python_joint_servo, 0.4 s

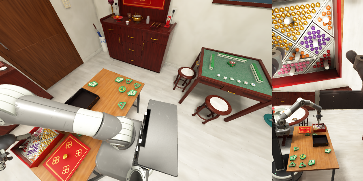R joints -8 49 15 75 -27 64 -63, 701 220 106, 3 7 -100, 36 93 8, 117, tips 0 -74 177, 30 102 174, 0 66 181, -30 105 172. Torso joints 751. Base. Head -76 53. Camera -42 85 812, 15 -58 -80, -97 -25 0
arm.servo_j([-0.141, 0.857, 0.268, 1.314, -0.471, 1.110, -1.092])
arm.gripper.move(0.117)
arm.move_thumb(0.000, -0.074, 0.177)
arm.move_index(0.030, 0.102, 0.174)
arm.move_middle(0.000, 0.066, 0.181)
arm.move_ring(-0.030, 0.105, 0.172)
torso.move(0.751)
base.move(0.000, 0.000, 0.000)
head.move(-1.321, 0.929)

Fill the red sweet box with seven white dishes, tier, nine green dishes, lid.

arm.servo_j([-0.139, 0.846, 0.269, 1.312, -0.473, 1.125, -1.098])
arm.gripper.move(0.143)
arm.move_thumb(0.000, -0.084, 0.176)
arm.move_index(0.030, 0.110, 0.169)
arm.move_middle(0.000, 0.083, 0.178)
arm.move_ring(-0.030, 0.099, 0.174)
